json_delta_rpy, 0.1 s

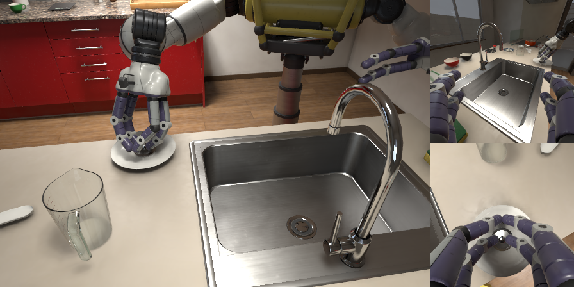R 941 -398 903, 43 -2 -90, -5 -100 0, 0, tips 29 -11 234, 29 12 235, -29 20 235, -29 -22 235. L 665 330 1060, 79 -56 -25, -58 -82 1, 202, tips 29 117 235, 29 -117 234, -29 -117 234, -29 117 234. Camera 1593 34 1454, -77 -23 -60, -28 96 -1

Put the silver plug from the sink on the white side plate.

{"right": {"position": {"x": -0.1, "y": -0.5, "z": -1.1}}}
